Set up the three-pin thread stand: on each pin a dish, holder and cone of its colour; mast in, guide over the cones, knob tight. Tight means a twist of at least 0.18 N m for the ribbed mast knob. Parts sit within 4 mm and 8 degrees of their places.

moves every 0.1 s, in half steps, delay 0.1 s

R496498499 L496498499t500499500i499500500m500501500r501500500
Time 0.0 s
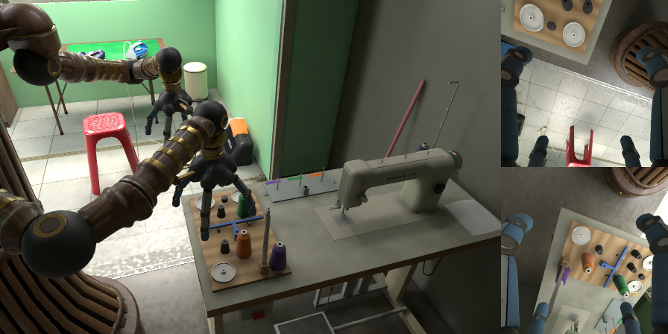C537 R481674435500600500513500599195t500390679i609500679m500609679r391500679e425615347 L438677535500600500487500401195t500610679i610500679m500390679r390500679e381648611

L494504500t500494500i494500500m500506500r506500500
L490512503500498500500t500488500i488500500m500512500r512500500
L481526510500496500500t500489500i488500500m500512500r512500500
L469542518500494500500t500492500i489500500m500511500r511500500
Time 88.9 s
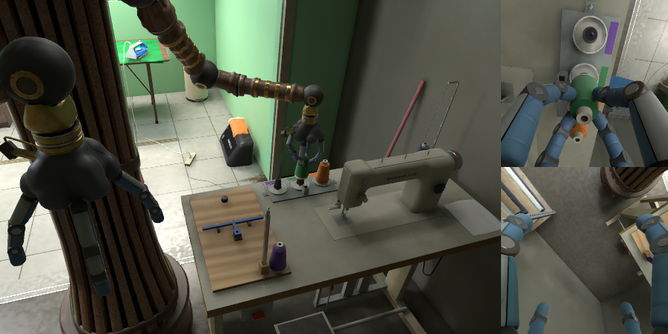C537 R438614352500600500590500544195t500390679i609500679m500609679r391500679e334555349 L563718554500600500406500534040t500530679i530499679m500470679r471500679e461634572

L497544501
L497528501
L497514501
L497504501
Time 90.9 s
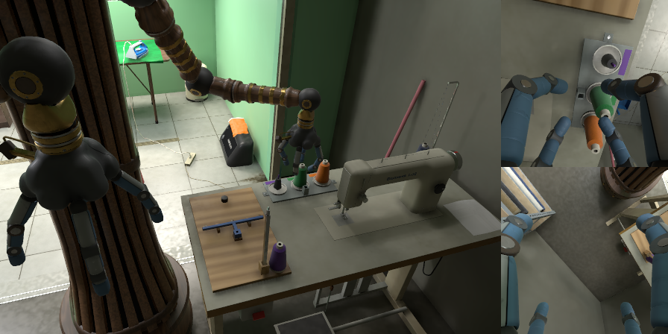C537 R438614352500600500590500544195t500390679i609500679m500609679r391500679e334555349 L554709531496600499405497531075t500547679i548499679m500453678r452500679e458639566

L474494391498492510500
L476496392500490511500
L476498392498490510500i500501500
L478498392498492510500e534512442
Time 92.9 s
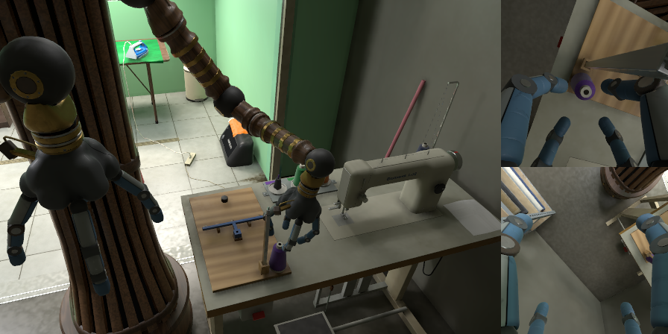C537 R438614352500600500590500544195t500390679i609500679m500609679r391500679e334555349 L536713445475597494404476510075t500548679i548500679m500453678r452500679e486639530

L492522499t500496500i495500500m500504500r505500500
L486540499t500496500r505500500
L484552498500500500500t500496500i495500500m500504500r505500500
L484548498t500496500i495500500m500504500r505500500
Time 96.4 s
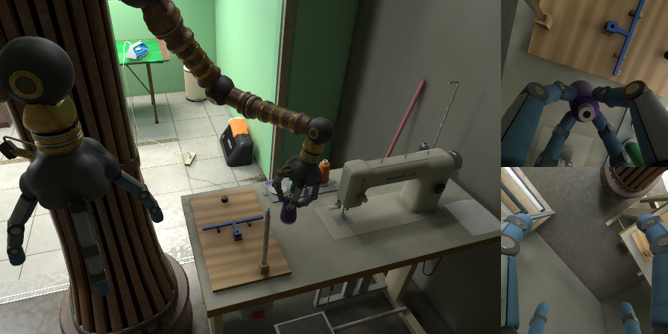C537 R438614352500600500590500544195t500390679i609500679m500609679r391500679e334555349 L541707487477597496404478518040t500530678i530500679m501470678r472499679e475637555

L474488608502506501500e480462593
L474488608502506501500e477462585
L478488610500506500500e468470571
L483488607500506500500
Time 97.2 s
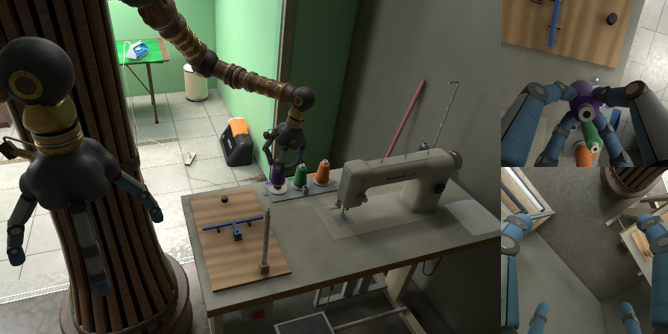C537 R438614352500600500590500544195t500390679i609500679m500609679r391500679e334555349 L535703534479598499406480526040t500530678i530500679m500470678r472499679e459625585

L513500582502502501500
L509508553
L506512524
L502508507
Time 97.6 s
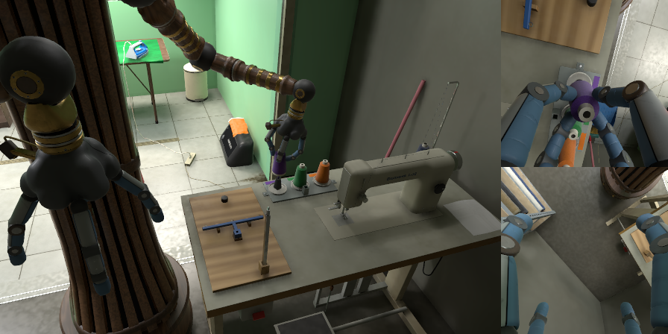C537 R438614352500600500590500544195t500390679i609500679m500609679r391500679e334555349 L538705546478598499406479527040t500530678i530500679m500470678r472499679e458622589

hold
hold
hold
L496506500502500501500i479501490m499519491r521502490
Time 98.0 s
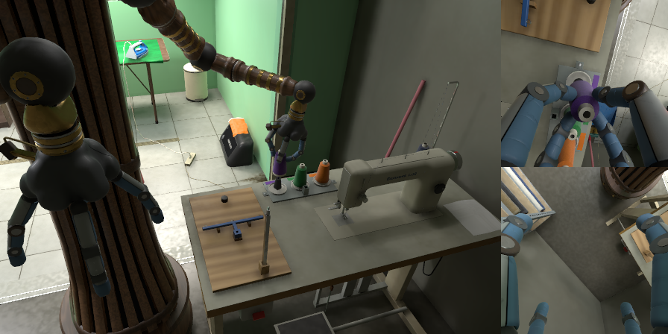C537 R438614352500600500590500544195t500390679i609500679m500609679r391500679e334555349 L538706546478598500406479526040t500530678i530500679m500470678r472499679e458622589

L496516500504500501500
L498534499
L498548499
L498558499
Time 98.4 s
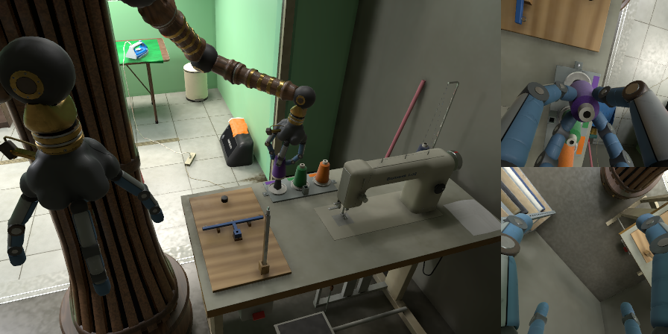C537 R438614352500600500590500544195t500390679i609500679m500609679r391500679e334555349 L538715546477597501406478526040t500530678i530500679m500470678r471500679e460624586

L497560501
L496554500
L496544500
L497528503
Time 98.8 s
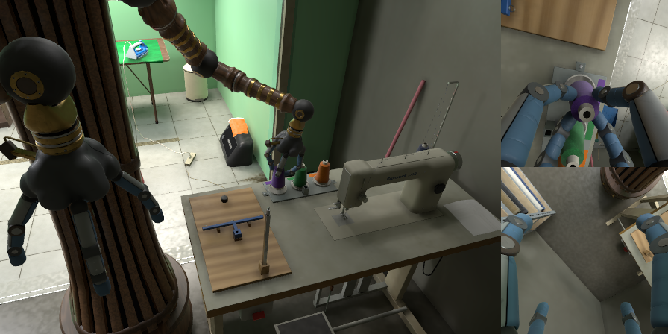C537 R438614352500600500590500544195t500390679i609500679m500609679r391500679e334555349 L538727546477597501406478526040t500530678i530500679m500470678r471500679e461627582

L497514503
L497504501
hold
hold
Lt500493497i489501496m500510496r511501495
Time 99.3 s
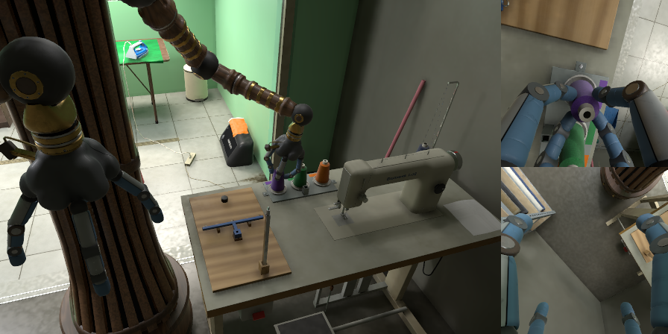C537 R438614352500600500590500544195t500390679i609500679m500609679r391500679e334555349 L538728546478597501406478526040t500530678i530500679m500470678r471500679e461628582

L497496501t500501500i499500500m500501500r501500500
Li501500500m500499500r499500500
L497494501t500501500i501500500m500499500r499500500
L497482501t500501499i502500499m500498499r498500499
L496468499t500502499i502500499m500498499r498500499
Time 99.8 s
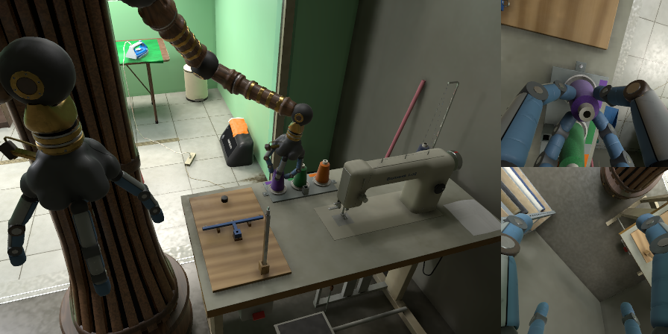C537 R438614352500600500590500544195t500390679i609500679m500609679r391500679e334555349 L538725546478598501406478526045t500532678i532500679m500468678r469500679e460627582

L495450491t500505500i506500500m500495500r493500500
L493434480500498500500r494500500
L488430454500496500500t500503501
L483434429501494498500i501500500
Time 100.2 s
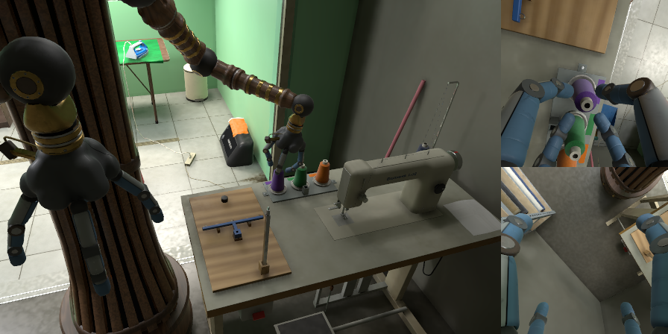C537 R438614352500600500590500544195t500390679i609500679m500609679r391500679e334555349 L536712539479598501405479524054t500537679i537500679m500463678r463500679e459626585

L483442412501490496500
L485446408501488496500
L486450406501484496500e519514473
L486452404500482494500e534496485
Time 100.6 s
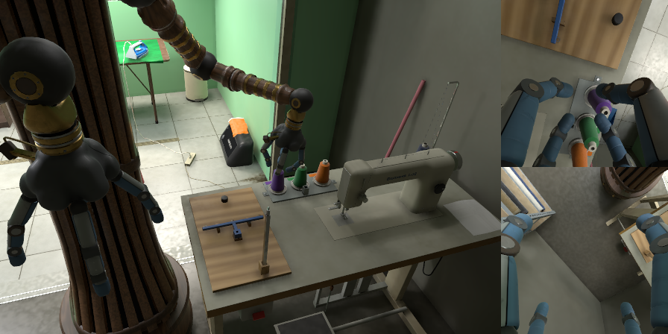C537 R438614352500600500590500544195t500390679i609500679m500609679r391500679e334555349 L534700518483598500402483514055t500537679i537500679m500463678r463500679e461629580

L486454406501482492500e547482495
L486454406500482494500e552484488
L486454404498482493500e557486482
L486454404498482493500e557488475
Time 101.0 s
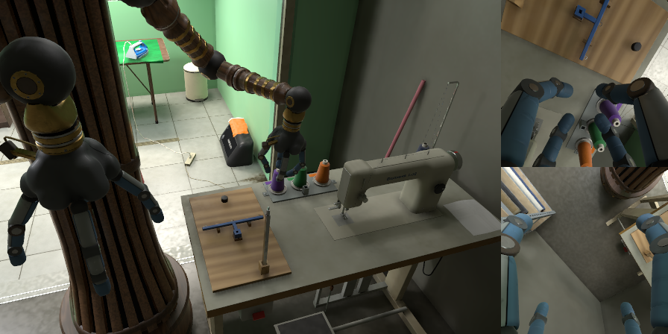C537 R438614352500600500590500544195t500390679i609500679m500609679r391500679e334555349 L532692500488599500401488501055t500537679i537500679m500463678r463500679e471625578

L484456403500482494500e554498461
L484456405501482492500e561490460
L482456405501482492500e560492453
L482456405498484493500e564490448
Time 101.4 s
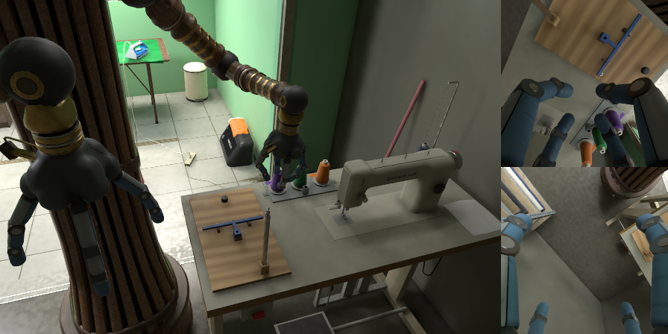C537 R438614352500600500590500544195t500390679i609500679m500609679r391500679e334555349 L530682479493600500401494487055t500537679i537500679m500463678r463500679e484623570

L479458406498484493500e566486442
L479458406501484492500e563490434
L476462404500486494500e569478428
L473464405500488496500e564480424
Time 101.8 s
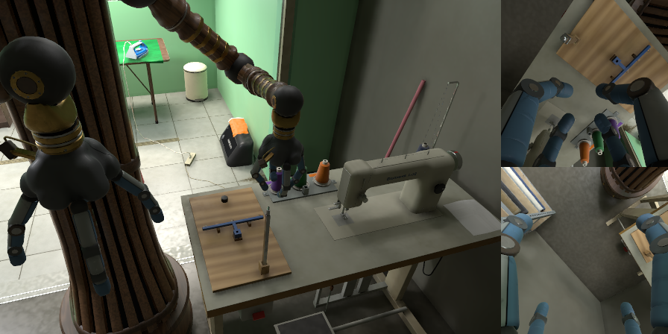C537 R438614352500600500590500544195t500390679i609500679m500609679r391500679e334555349 L526674458498600500403499476055t500537679i537500679m500463678r463500679e498620557

L471466411500492496500e548494422
L469474421499494497500e532504425
L475484445
L483492467
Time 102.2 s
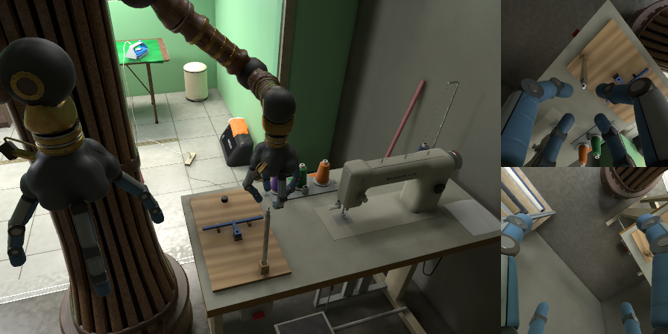C537 R438614352500600500590500544195t500390679i609500679m500609679r391500679e334555349 L520668440500600501404500471055t500537679i537500679m500463678r463500679e506619542

L491496486
hold
hold
hold
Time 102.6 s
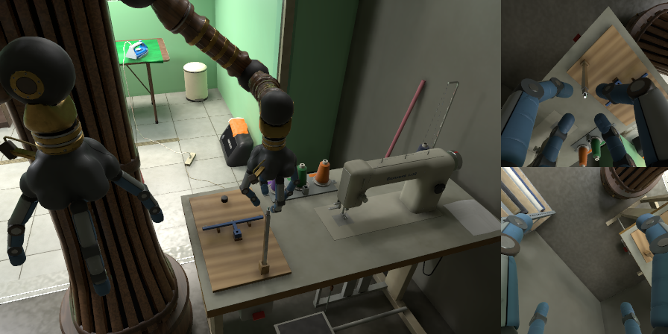C537 R438614352500600500590500544195t500390679i609500679m500609679r391500679e334555349 L520668439500600500404500471055t500537679i537500679m500463678r463500679e506620540

L496514500t500497500i497500500m500502500r503500500
L496532500t500495500i495500500m500504500r505500500
L497554503t500495500i495500500r505500500
L497570503498500499500t500495500i495500500m500504500r505500500
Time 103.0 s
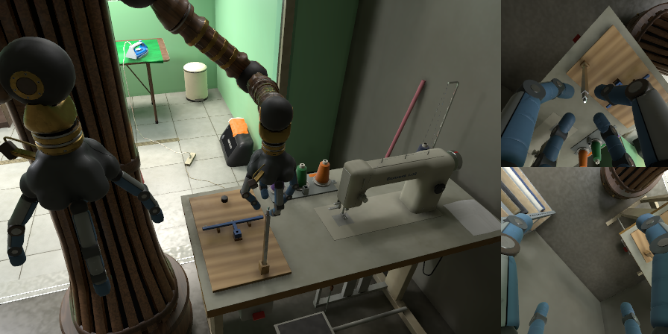C537 R438614352500600500590500544195t500390679i609500679m500609679r391500679e334555349 L519675438500600500404500471047t500533679i533500679m500466678r466500679e504622540

L497570503t500495500i495500500m500504500r505500500
L497556503t500495500i495500500m500504500r505500500
L497538501t500495500i495500500m500504500r506500500
L496522500t500495500i494500500m500504500r506500500e502500494
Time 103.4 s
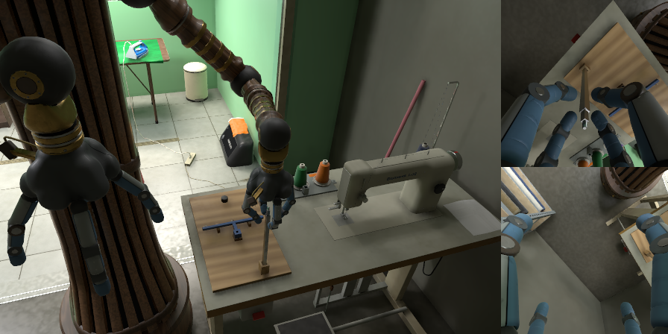C537 R438614352500600500590500544195t500390679i609500679m500609679r391500679e334555349 L519689439500600500404500471035t500526679i527500679m500471679r473500679e499626541

Lt500495500i494500500m500504500r506500500e506496496
Lt500495500i494500500m500504500r506500500
L497498501t500495500i494500499m500505500r506500499
L497498501t500495500i494500499m500505500r506500499
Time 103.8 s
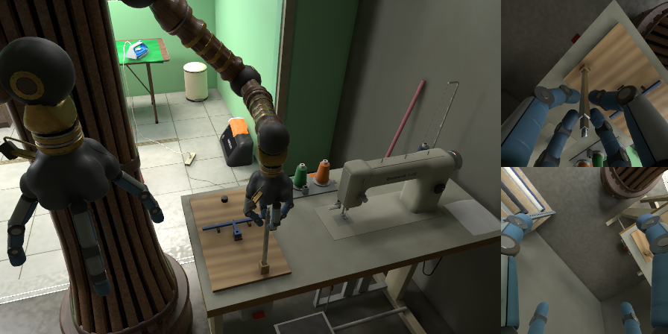C537 R438614352500600500590500544195t500390679i609500679m500609679r391500679e334555349 L519690439500600500404500471026t500520679i521500679m500475679r479500679e500625542

Lt500495500i494500500m500505500r506500500
Lt500495500m500505500
Lt500495500i495500500m500505500r505500500
Lt500495500i494500500m500505500r506500500
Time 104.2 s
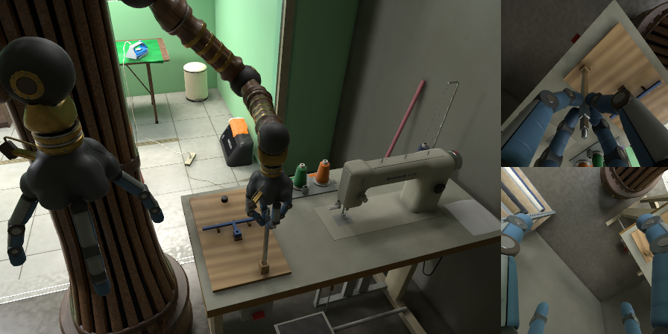C537 R438614352500600500590500544195t500390679i609500679m500609679r391500679e334555349 L519690439500600500404500471014t500514679i515500679m500481679r485500679e500625542

Lt500495500i494500500m500505500r504500500
Lt500500499i499500499m500505500r501501499
Lt500495497i491500495m500507497r510501495
Lt500485490i477500485m500520487r524501485
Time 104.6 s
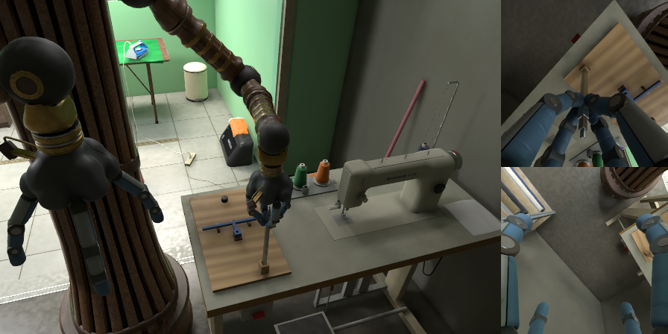C537 R438614352500600500590500544195t500390679i609500679m500609679r391500679e334555349 L519690439500600500404500471008t500512679i514500680m500485679r487500680e500625542

Lt500476485i466500476m500530478r535500476
Lt500474483i462500472m500533475r537500472
Lt500475483i463500472
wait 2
Lt500476484
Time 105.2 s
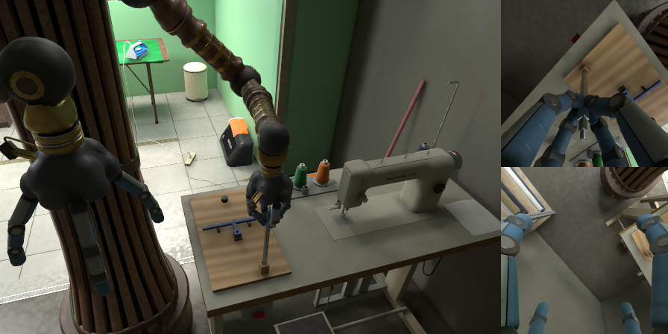C537 R438614352500600500590500544195t500390679i609500679m500609679r391500679e334555349 L519690439500600500404500471005t500510678i513500679m500485678r488499679e500625542

L497490501
L497476501
L497460501
L497448501
L499450508
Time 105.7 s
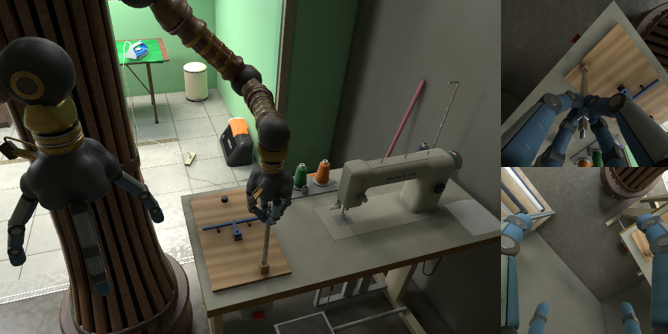C537 R438614352500600500590500544195t500390679i609500679m500609679r391500679e334555349 L519684439500600499404500471005t500510678i513500679m500485678r488499679e501624542

L505458519
L516470541
L530478570
L539486591e489476571
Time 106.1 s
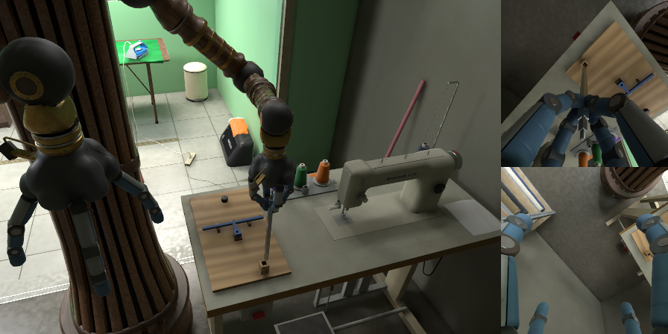C537 R438614352500600500590500544195t500390679i609500679m500609679r391500679e334555349 L524676447501600499404500471005t500510678i513500679m500485678r488499679e501621549

L542492601
L545496604
L545498604
L543498603
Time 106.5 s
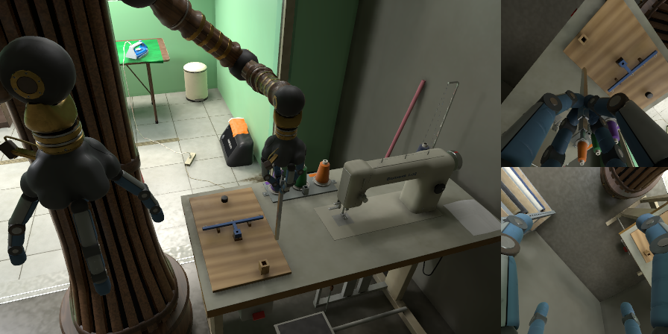C537 R438614352500600500590500545195t500390679i609500679m500609679r391500679e334555349 L533675467501600499404500471005t500510678i513500679m500485678r488499679e495616567

L544498601e478472562
L546498602e479468558
L545500604e477472553
L545500604e463494539
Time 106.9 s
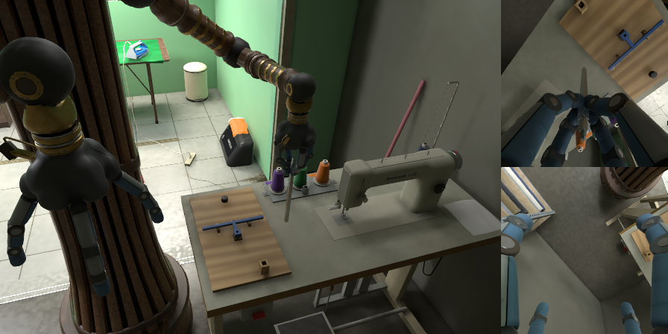C537 R438614352500600500590500544195t500390679i609500679m500609679r391500679e334555349 L544675492500600499404500471005t500510678i513500679m500486678r488499679e488610581

L543498603e457510526
L543498603e468498526
L541498602
L544496601i463501473m499533475r536501473e479494520
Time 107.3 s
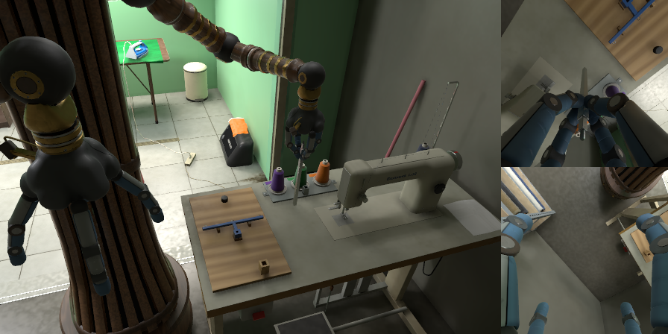C537 R438614352500600500590500544195t500390679i609500679m500609679r391500679e334555349 L553676512500600499404500471005t500510678i513500679m500486678r488499679e479610588

L546496602e479506509
L542498596e487498510
L535498585
L526498564
